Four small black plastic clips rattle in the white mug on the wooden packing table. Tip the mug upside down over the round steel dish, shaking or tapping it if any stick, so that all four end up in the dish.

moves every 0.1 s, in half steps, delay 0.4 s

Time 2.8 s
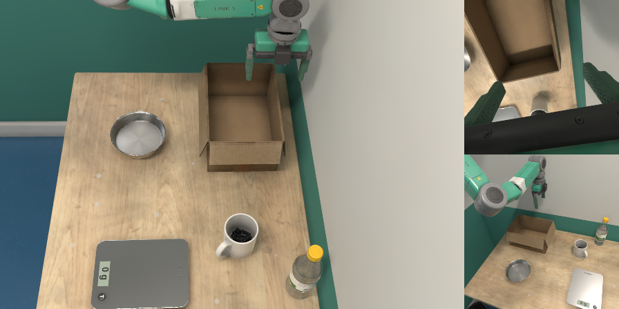C556 R537716450500600500600500505110e451662460

hold
R498500498502502500500
R494502489506506501500
R487504471514516500500e494490491
R478504451524528500500e487480483
R471498434535540496500e481474478
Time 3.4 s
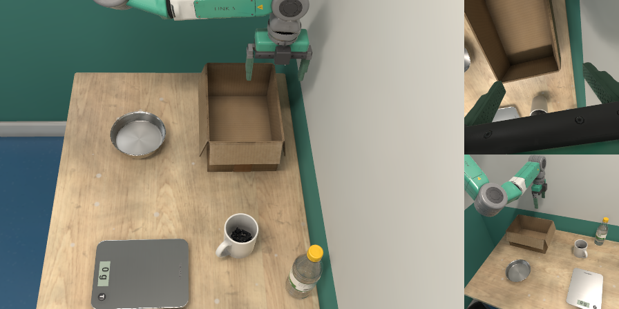C556 R537716450500600500600500505110e451662460

R469488419542552491500e478472478
R471468401547562484500e474468475
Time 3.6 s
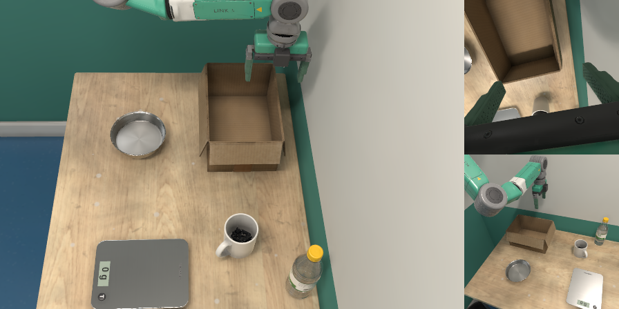C556 R536716449500600503600500502110e451663460

R473446386551570474500e472464475
R472422369553576465500e468460476
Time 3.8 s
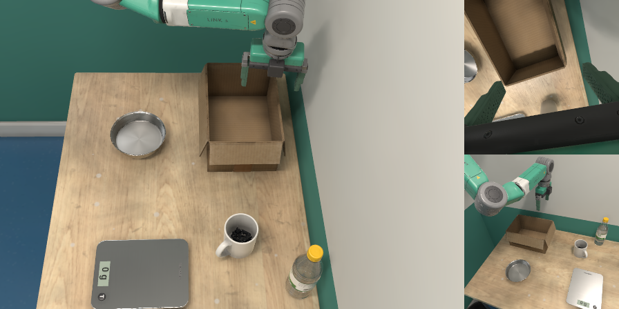C556 R533716443501599513600500490110e449661458

R470402359550578458500e467458478
R465388352545576453500e467458482
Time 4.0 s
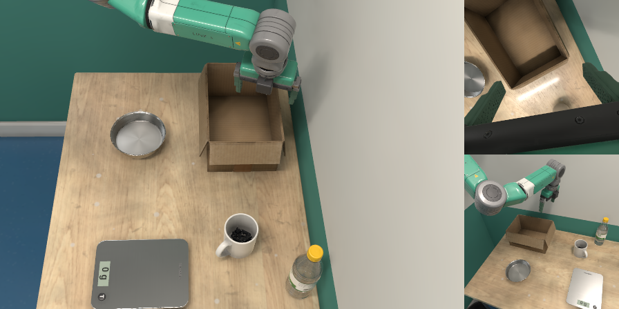C556 R530715434509596527596500471110e447658456

R457382352537572450500e470464485
R449386363531564453500e471470489
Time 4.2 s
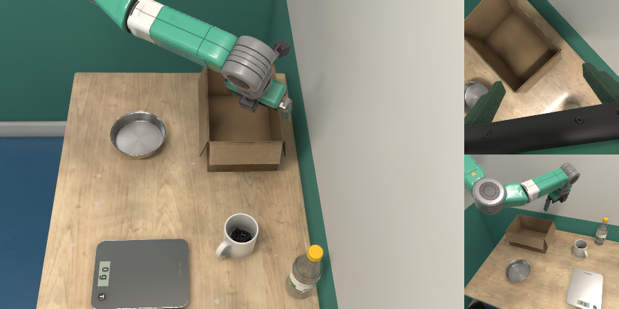C556 R527708422527588540585498447110e444654453

R449400387523550459500e479476494
R458424417516536468500e485482495
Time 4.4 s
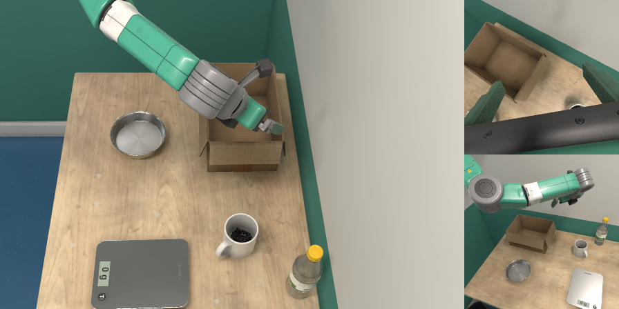C556 R524698407551574543567497426110e441650451

R473454448508524479500e488490498
R489480480
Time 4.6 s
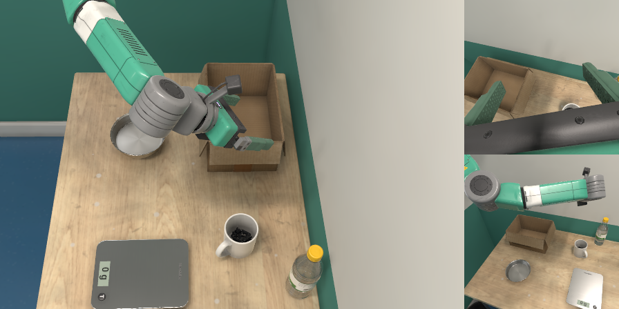C556 R519685392573558536546498411110e438645449

R499496496
hold
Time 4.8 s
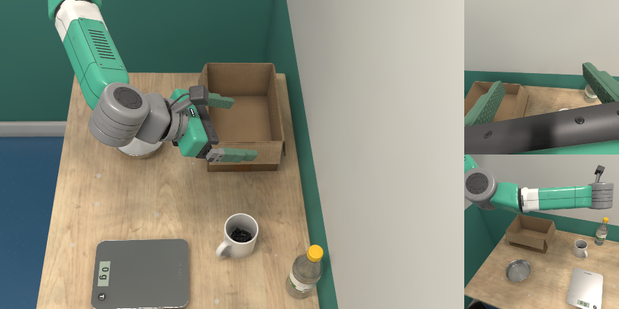C556 R513675381585545527530500405110e436643448

hold
hold
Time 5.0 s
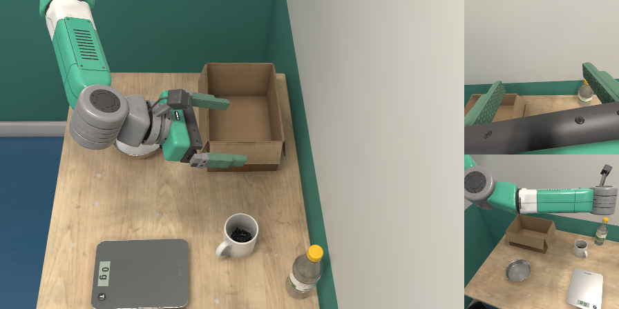C556 R511672377589539521523500403110e435641447

hold
hold
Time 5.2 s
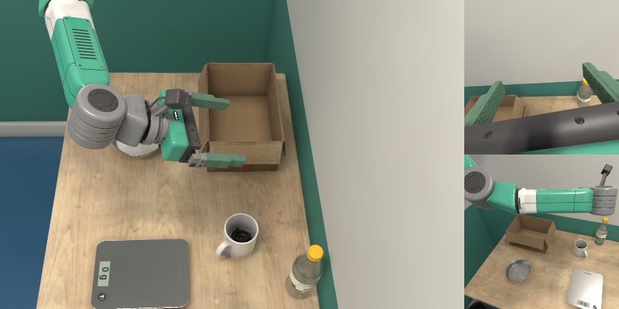C556 R511671377590539521523500403110e434641447

R500504500
R500510500e500512500
R500518500e500520500
R500526502e500528500
R500532500e500534500
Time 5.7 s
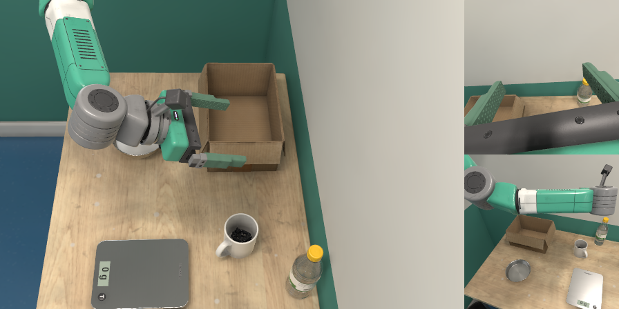C556 R511672377589539521523500403110e434641447

R500542500e500542500
R500550500e502546500
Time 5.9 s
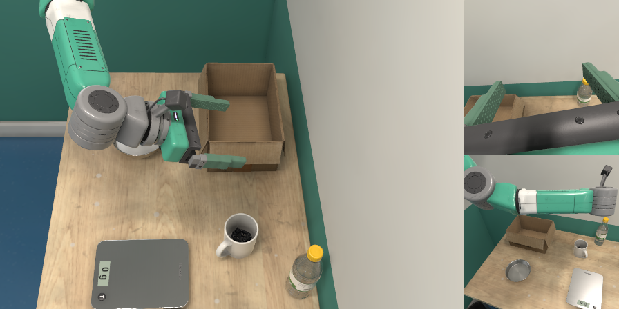C556 R511672377589539521523500403110e434642447

R500554500e504546501
R500550500e502544500
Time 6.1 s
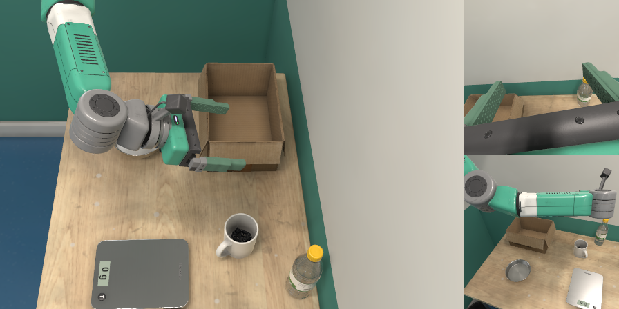C556 R511675377589539521523500403110e434645447

R500546500e500544500
R500542500e500544500
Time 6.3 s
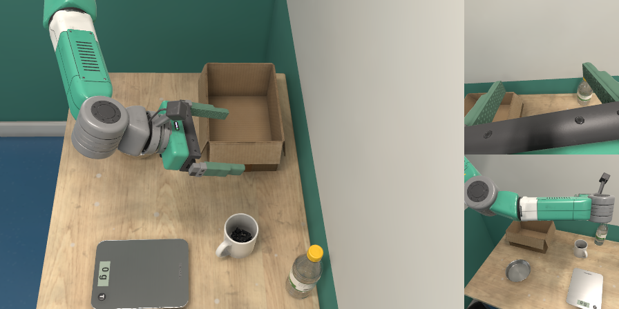C556 R511678377589539521523500403110e435649447

R500544500e500544500
R500544500e500544500
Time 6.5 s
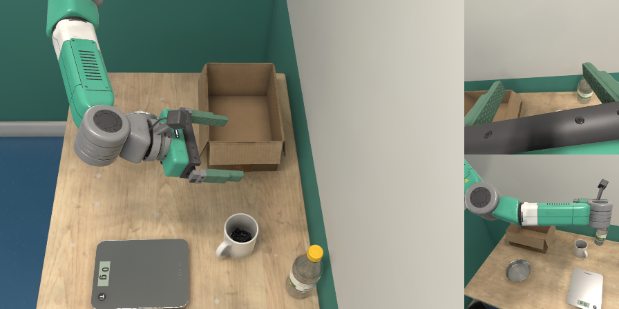C556 R511685377589539521523500403110e435654447

R500544500e500544500
R500542500e500542500
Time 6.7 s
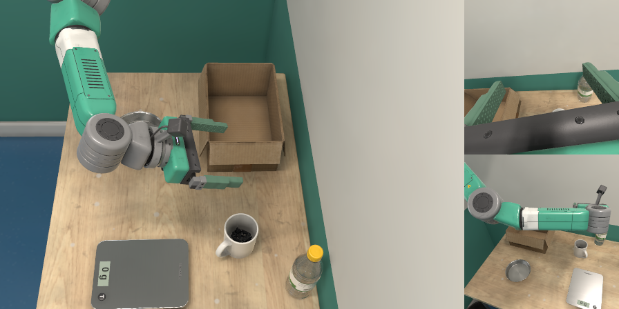C556 R511690377589539521523500403110e435658447

R500540500e500542500
R500540500e500540500
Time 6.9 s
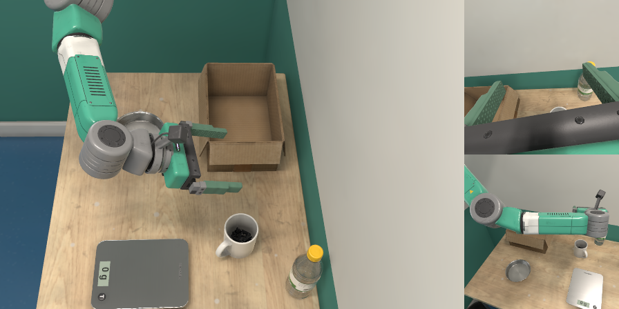C556 R511693377589539521523500403110e435663447

R500540500e500540500
R500540500e500540500
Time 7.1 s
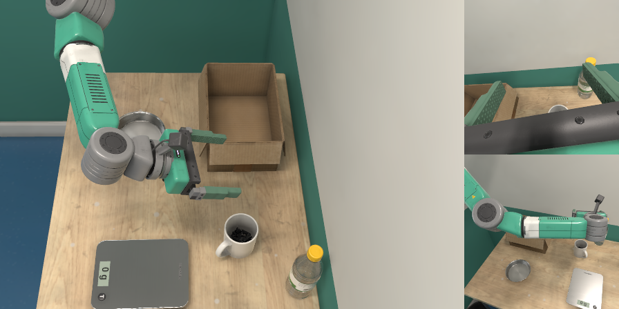C556 R511699377589539521523500403110e435667447

R500540500e500540500
R500538500e498540500
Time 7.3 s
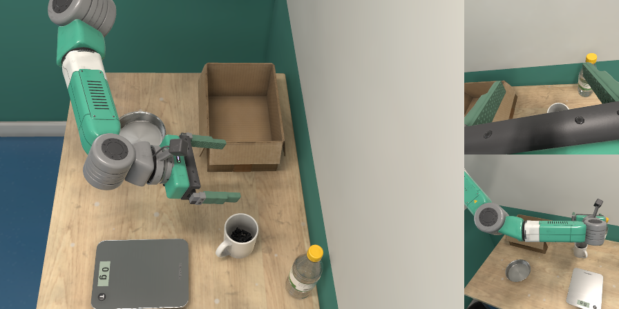C556 R511703377589539521523500403110e435672447

R500542500e500542500
R500542500e500542500
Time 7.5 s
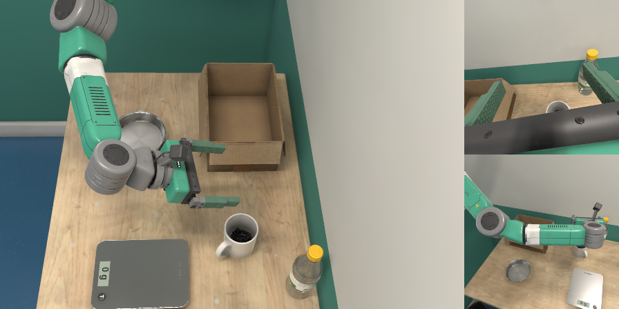C556 R511706377589539521523500403110e435676447

R500542500e500542500
R500540500e498542500
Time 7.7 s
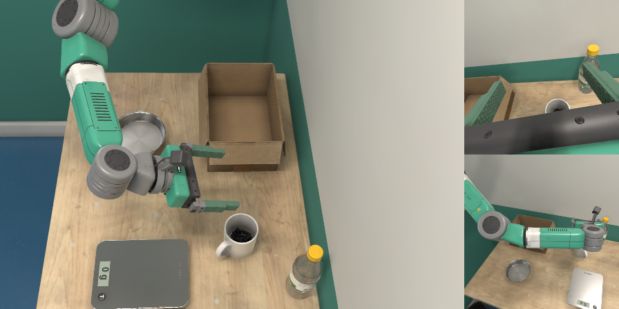C556 R511711377589539521523500403110e435680447

R500542500e500542500
R500542500e500542500
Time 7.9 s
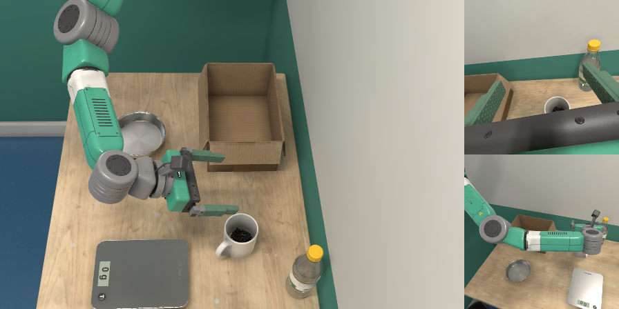C556 R511716377589539521523500403110e435684447

R500544500e500544500
R500544500e500544500
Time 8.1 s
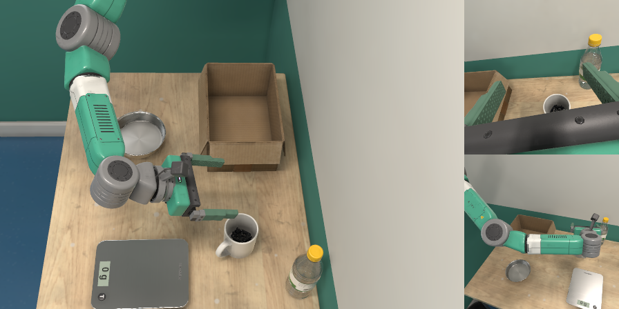C556 R511720377589539521523500403110e435688447

R500544500e500544500
R500542500e500544500
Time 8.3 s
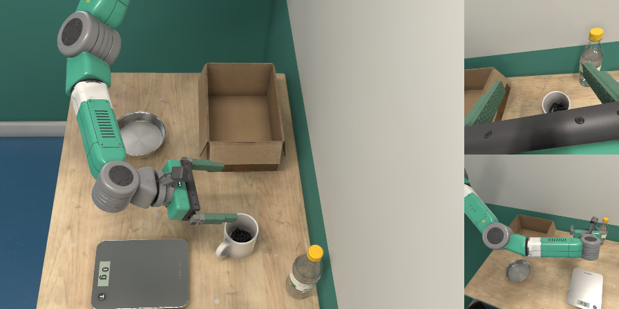C556 R511724377589539521523500403110e435693447

R500544500e500544500
R500544500e500544500
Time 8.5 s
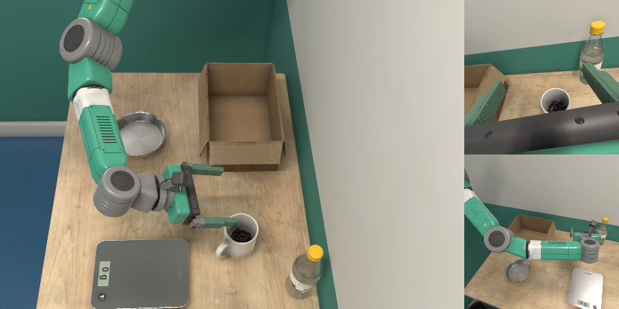C556 R511729377589539521523500403110e435697447

R500544500e500544500
R500542500e500544500
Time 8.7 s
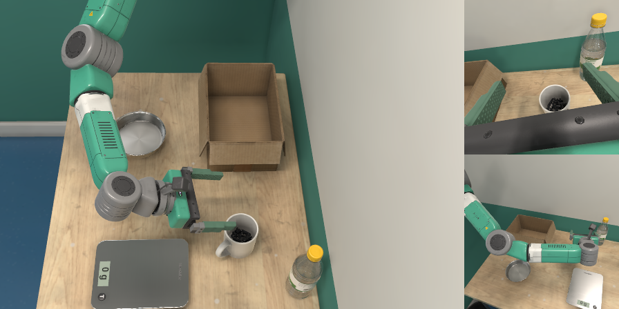C556 R511733377589539521523500403110e435702447

R500544500e500542500
R500542500e500542500
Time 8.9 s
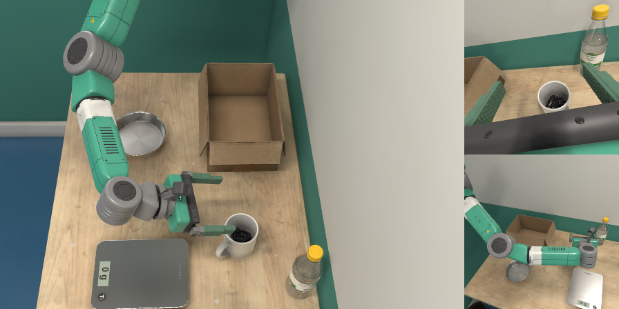C556 R511738377589539521523500403110e435706447

R500536500e498540500
R500528500e496538499
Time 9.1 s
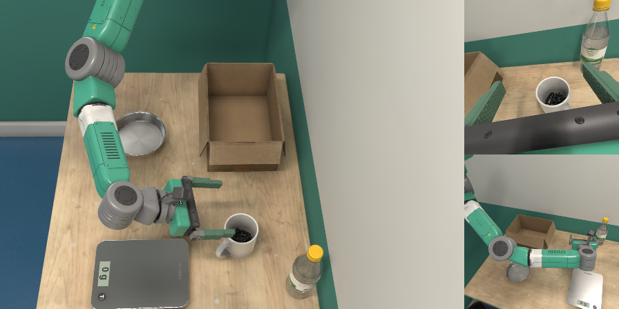C556 R511741377589539521523500403110e435711447

R500520500e496526499
R500510500e498514500
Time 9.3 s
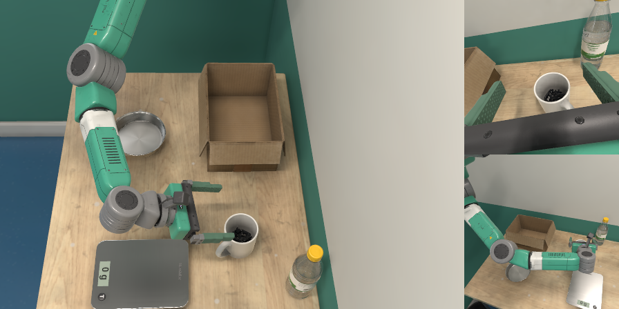C556 R511747377589539521523500403110e435715447

hold
hold
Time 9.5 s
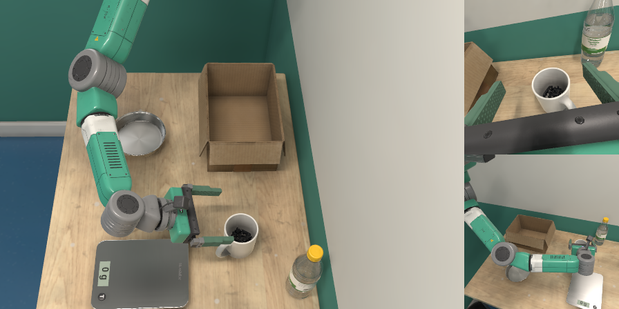C556 R511750377589539521523500403110e435719447

hold
R506516501
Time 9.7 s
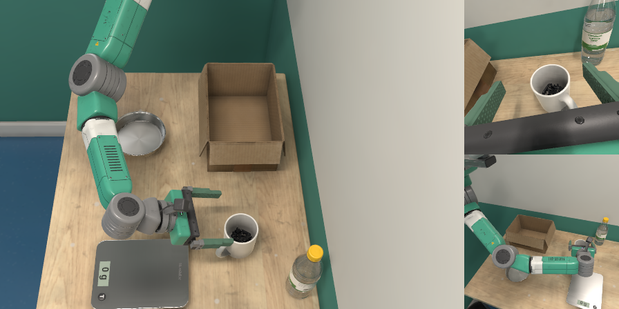C556 R511753377589539521523500403110e434722447

R512534502
R522556502
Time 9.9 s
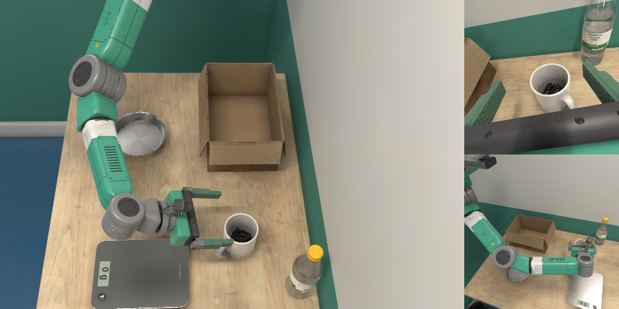C556 R511753377589539521523500403110e434723447

R529572499
R535574500500498500500
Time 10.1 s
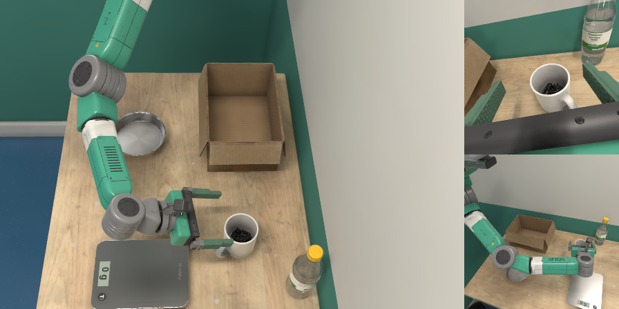C556 R511753377589539521523500403110e434723447

R536568502
R533556506500500500500
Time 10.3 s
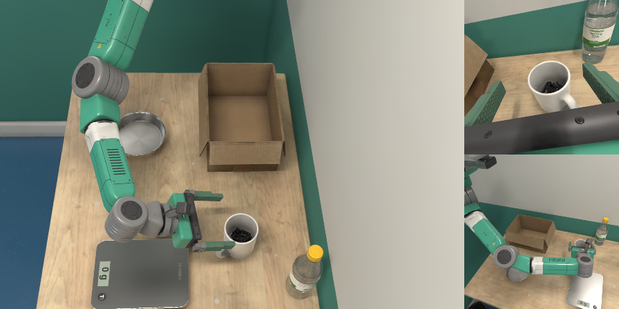C556 R512757377589539521523500403110e436724447

R531544508
R525530506
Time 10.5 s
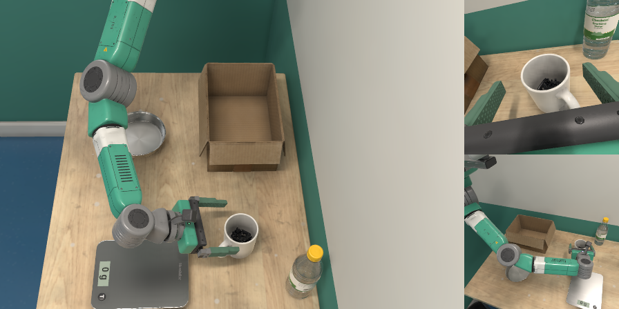C556 R515763377590539521523500403110e440726447

R520516503
R512508502
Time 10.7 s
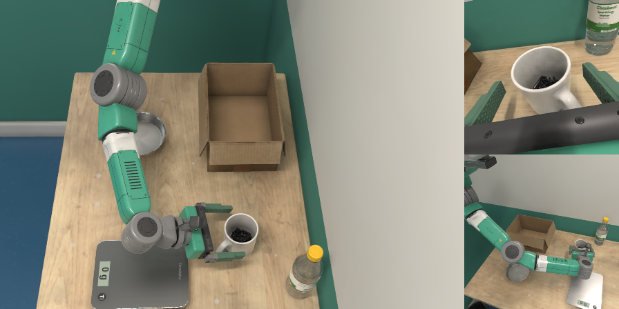C556 R518770377589539522524500403110e446726446

hold
hold
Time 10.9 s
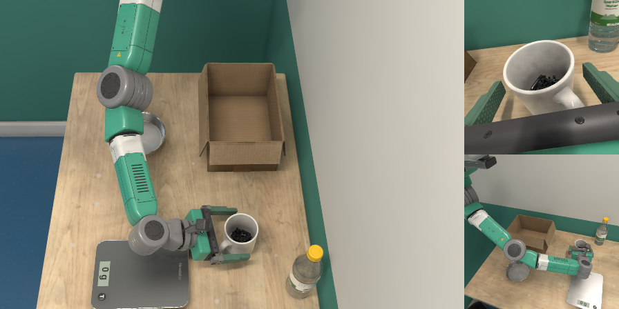C556 R522776378590539522524500403110e450727446

hold
R498500500500500500460
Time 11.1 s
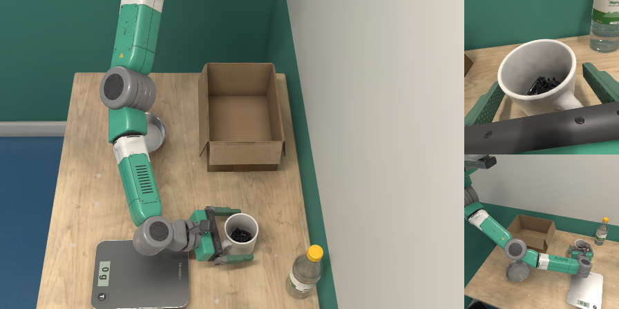C556 R524777379590539522524500403110e451728446

R500500500500500500460
R500500500500500500460
R500500500500500500460
